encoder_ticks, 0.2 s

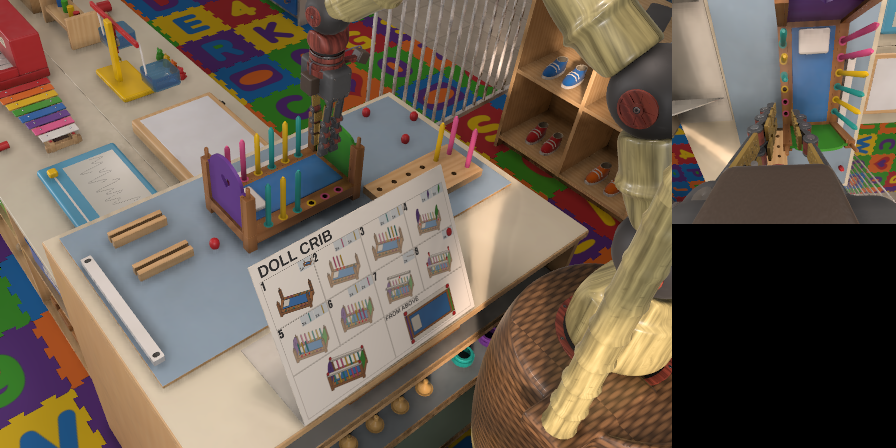R joints -12 24 26 78 0 51 -83, 663 138 219, 1 0 -100, 100 9 1, 24. Torso joints 231. Base. Camera -225 736 1037, 58 -42 -70, -55 -84 5
1910,2316,2345,2937,2050,2630,1101,24,231,0,0,2048

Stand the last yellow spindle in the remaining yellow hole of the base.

1965,2301,2349,2952,2049,2629,1047,30,231,0,0,2048
